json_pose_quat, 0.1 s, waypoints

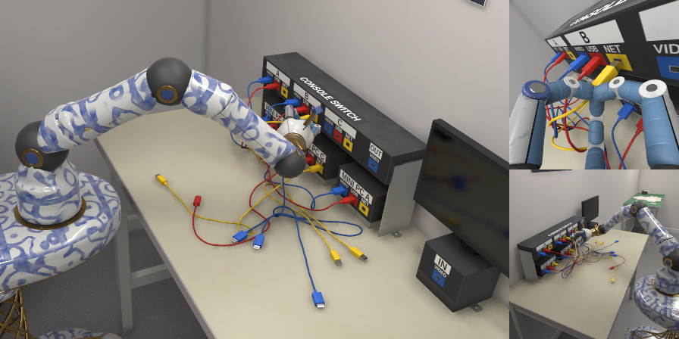R 688 -55 169, 60 80 -10, 34 -36 -87, 0, tips 0 -8 133, 7 4 130, -6 7 134. Base. Camera -131 -1223 909, 43 72 -53, 88 -47 7
{"arm": {"position": [0.688, -0.055, 0.169], "rotation": [0.563, -0.739, 0.047, -0.367], "gripper": 0.000, "thumb": [0.000, -0.008, 0.133], "index": [0.007, 0.004, 0.130], "middle": [-0.006, 0.007, 0.134]}, "base": [0.000, 0.000, 0.000]}

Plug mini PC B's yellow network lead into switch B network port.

{"arm": {"position": [0.697, -0.055, 0.171], "rotation": [0.563, -0.748, 0.057, -0.346], "thumb": [0.000, 0.000, 0.128], "index": [0.001, 0.000, 0.126], "middle": [0.004, -0.003, 0.125]}, "base": [-0.001, 0.001, -0.001]}
